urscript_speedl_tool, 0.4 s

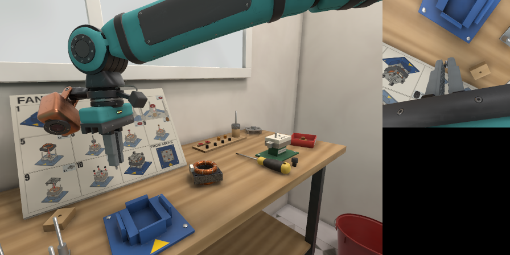R -177 148 367, 0 100 0, -21 0 -98, 7. Camera 262, -1 22 97, 100 5 0

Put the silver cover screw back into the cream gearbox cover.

speedl(in_tool([0.184, -0.144, -0.018, 0.00, 0.01, -0.31]), a=5)
rq_move(255)
